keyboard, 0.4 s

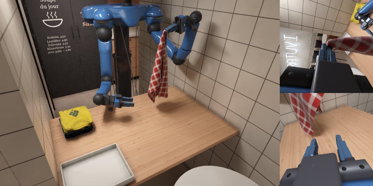R -49 682 1000, 96 22 18, 18 0 -98, 48. L 168 220 1086, -83 27 -49, 19 96 21, 2. Base. Camera 829, 1 52 86, 100 -1 0

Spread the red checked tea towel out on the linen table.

R> d30 r7 s2 q9 l1 x12 L> x2
